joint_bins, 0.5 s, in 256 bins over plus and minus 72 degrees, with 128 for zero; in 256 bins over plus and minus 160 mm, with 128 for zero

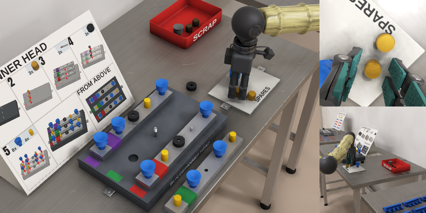R joints 133 82 63 124 -77 -99 34, 534 -444 888, 0 0 -100, -14 99 0, 42. Torso joints 429. Base. Camera 343 642 1871, 27 -66 -70, -93 -38 0

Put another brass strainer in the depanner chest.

128 128 128 128 128 128 128 26 128 128 128 128
